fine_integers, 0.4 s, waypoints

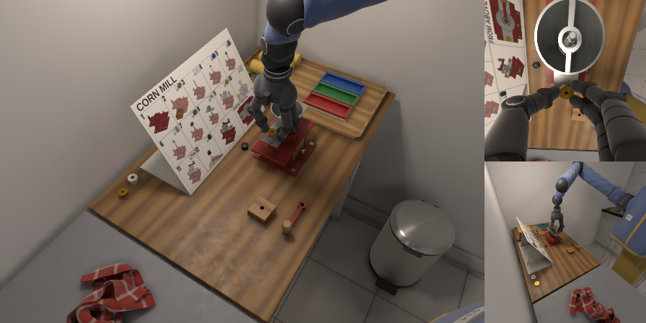R 730 -185 163, 0 0 -100, -94 -35 0, 16, tips 0 -20 176, 15 18 178, -15 18 178. Base. Camera 221 301 873, 51 -39 -77, -60 -80 0
73038,-18470,16331,25802,-17822,-7,1596,0,-2021,17638,1517,1828,17817,-1517,1821,17825,0,0,0

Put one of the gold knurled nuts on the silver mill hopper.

73011,-18481,15647,25802,-17823,-15,121,0,-1209,17370,1517,1249,17614,-1517,1117,17606,2,0,2
